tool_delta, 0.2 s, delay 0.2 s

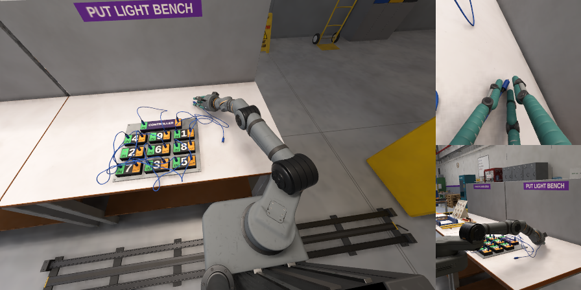R -149 695 850, -66 43 61, -31 -90 30, 29. Base. Head -8 55. Camera 709, 0 82 57, 100 0 0

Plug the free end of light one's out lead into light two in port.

R500497504501501500478 B500500500 E499500
